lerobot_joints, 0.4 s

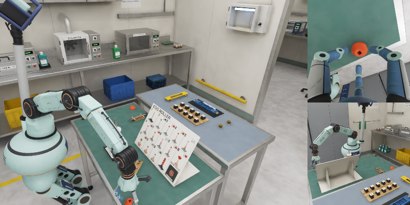R joints 68 58 65 10 54 75, 213 -602 48, 1 -1 -100, -86 -51 0, 61, tips 0 -38 147, 34 19 147, -34 19 146. Torso joints 262. Base. Camera -50 -1179 902, 49 72 -48, 83 -56 1
{"j1.pos": 68.1, "j2.pos": 57.8, "j3.pos": 65.4, "j4.pos": 10.2, "j5.pos": 53.5, "j6.pos": 75.5, "grip.pos": 43, "thumb_x.pos": 0.0, "thumb_y.pos": -38.4, "thumb_z.pos": 146.8, "index_x.pos": 33.7, "index_y.pos": 19.3, "index_z.pos": 146.5, "middle_x.pos": -33.7, "middle_y.pos": 19.5, "middle_z.pos": 146.5, "t1.pos": 262.1, "forward.pos": 0.0, "left.pos": 0.0, "turn_left.pos": 0.0}

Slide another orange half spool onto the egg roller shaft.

{"j1.pos": 67.5, "j2.pos": 61.7, "j3.pos": 63.8, "j4.pos": 10.2, "j5.pos": 50.8, "j6.pos": 76.3, "grip.pos": 43, "thumb_x.pos": 0.0, "thumb_y.pos": -38.6, "thumb_z.pos": 146.9, "index_x.pos": 33.2, "index_y.pos": 18.9, "index_z.pos": 146.8, "middle_x.pos": -33.9, "middle_y.pos": 19.5, "middle_z.pos": 146.5, "t1.pos": 262.1, "forward.pos": 0.0, "left.pos": 0.0, "turn_left.pos": 0.0}
